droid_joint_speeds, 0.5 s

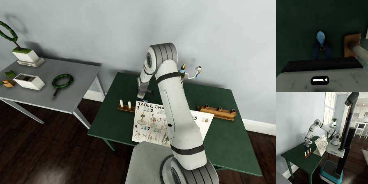R joints -28 55 100 1 25 -56, 540 258 776, 1 1 -100, -99 12 -1, 19. Torso joints 545. Base. Head 13 52. Camera -3 167 1570, 60 14 -78, 23 -97 0

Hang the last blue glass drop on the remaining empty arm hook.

[0.00, -0.10, 0.03, 0.00, 0.07, 0.00, 0.83, 0.000, 0.000, 0.000, 0.000, 0.00, 0.00]
